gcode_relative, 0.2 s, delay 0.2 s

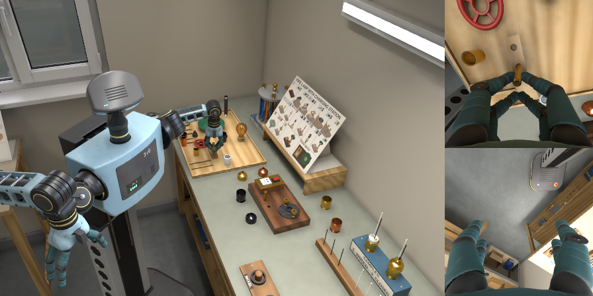R 269 -389 425, 0 0 -100, 0 100 0, 112, tips 19 -66 131, 19 66 131, -19 66 131, -19 -66 131. L 65 557 81, 0 0 -100, 83 56 0, 6, tips 19 10 131, 19 -13 131, -19 -6 130, -19 5 130. Base. Camera 854 -699 1175, -41 69 -59, 86 51 0

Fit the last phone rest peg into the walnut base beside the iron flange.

T2 G91 G1 X43.3 Y-22.2 Z13.5 A0.0 B0.0 C0.0 S0.0
